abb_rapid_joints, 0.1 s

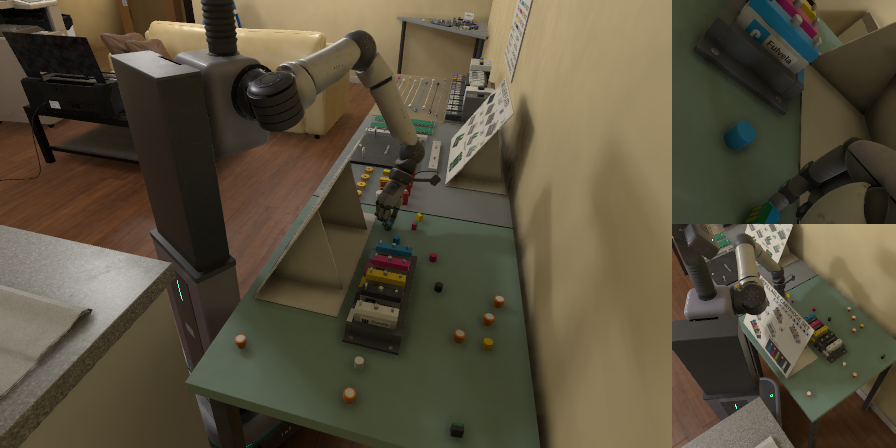R joints 108 -9 -27 99 24 -54 142, 334 -285 841, 0 0 -100, -100 -9 0, 9, tips 13 24 104, 13 54 106, 5 36 63, -8 34 56. Torso joints 828. Base. Camera -425 -857 1465, 58 60 -56, 73 -69 2
MoveAbsJ [108.2,-9.4,-27.5,98.9,24.4,-53.8,142.3], vmax, fine, tool0;
g_MoveTo 8.6;
Set_thumb [12.9,23.7,104.5];
Set_index [12.9,53.5,105.6];
Set_middle [5.2,36.3,62.6];
Set_ring [-8.3,33.8,55.7];
Set_torso [828.0];
Set_base [0.0,0.0,0.0];

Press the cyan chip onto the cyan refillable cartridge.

MoveAbsJ [107.9,-9.3,-27.4,98.6,24.5,-53.7,142.4], vmax, fine, tool0;
g_MoveTo 0.0;
Set_thumb [12.9,27.7,104.5];
Set_index [13.9,47.5,105.6];
Set_middle [4.9,36.4,63.0];
Set_ring [-7.8,33.8,55.3];
Set_base [0.0,-0.1,0.0];
